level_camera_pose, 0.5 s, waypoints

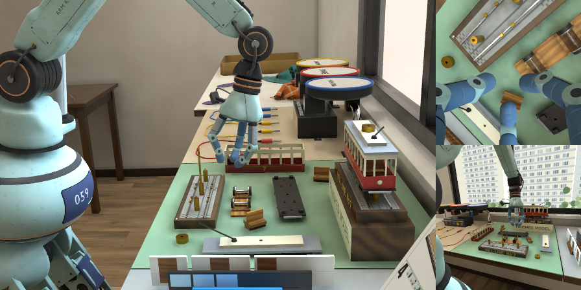R 10 345 1003, -25 97 -6, 94 26 22, 27, tips 0 -23 147, 18 10 146, -18 10 146. Base. Camera 478, -2 30 95, 100 6 0
R503586501475597494594526522027t500500500i500500500m500500500 B500500500

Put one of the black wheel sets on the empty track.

R511604503468595503594532491029i501500500m499500500
